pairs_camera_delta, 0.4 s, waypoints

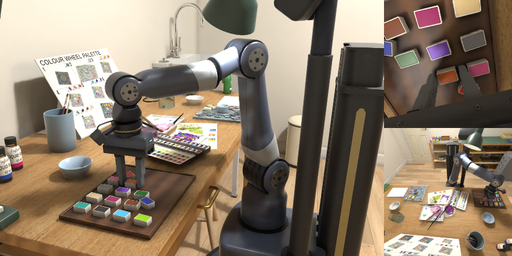R -146 126 815, 2 95 32, -95 -8 31, 37. Base. Camera 402, -1 -95 -32

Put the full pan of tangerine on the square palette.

position x=+0 y=+1 z=+0 grip=-18 | base forward=+0 left=+0 turn_left=+0.0
